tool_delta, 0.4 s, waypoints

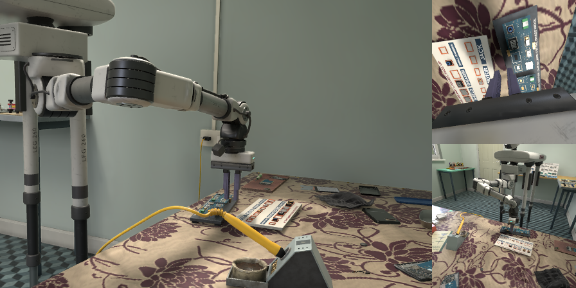R 52 271 1101, 0 100 -1, -96 0 28, 15. Base. Camera 332, 0 12 99, 100 -4 0

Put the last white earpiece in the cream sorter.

R523557506498499494499 B500500500
